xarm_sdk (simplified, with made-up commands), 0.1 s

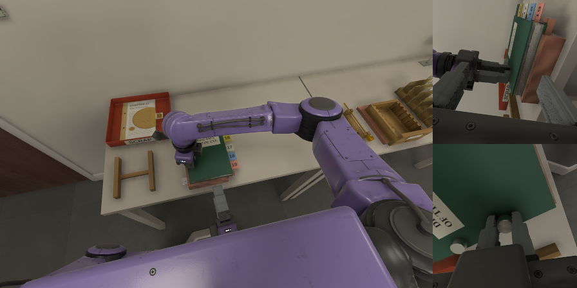R 404 16 78, 0 0 -100, -95 32 0, 21. L 261 -51 97, 100 2 -6, -6 0 -100, 94. Base. Head -12 60. Camera 115 -14 684, 48 -10 -87, -21 -98 0
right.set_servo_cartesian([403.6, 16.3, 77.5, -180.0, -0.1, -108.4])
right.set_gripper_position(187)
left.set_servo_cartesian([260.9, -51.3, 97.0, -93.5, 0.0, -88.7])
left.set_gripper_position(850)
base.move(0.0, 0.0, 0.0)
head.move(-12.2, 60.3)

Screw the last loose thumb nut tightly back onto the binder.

right.set_servo_cartesian([403.2, 16.5, 77.4, -180.1, -0.1, -107.7])
right.set_gripper_position(0)
left.set_servo_cartesian([260.7, -51.3, 97.2, -93.4, 0.0, -88.7])
